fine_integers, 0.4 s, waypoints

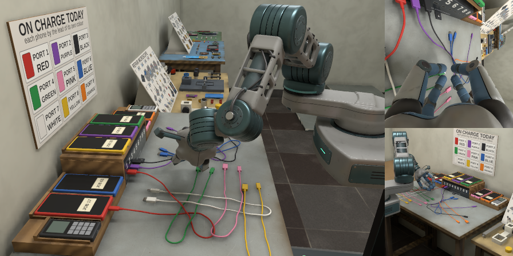R 529 75 81, 21 -73 -65, -78 -53 34, 21, tips 0 -20 157, 20 0 157, 0 20 158, -20 0 158. Base. Camera 433 862 530, 11 -90 -42, -99 -12 0
52927,7522,8094,21820,-9537,7046,2126,0,-2015,15708,1998,0,15723,0,2012,15751,-2027,0,15754,0,0,0

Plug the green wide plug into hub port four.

49192,8126,5485,19532,-11821,4191,2172,0,-2013,15710,2031,0,15737,0,2038,15763,-2061,0,15768,3,1,-3
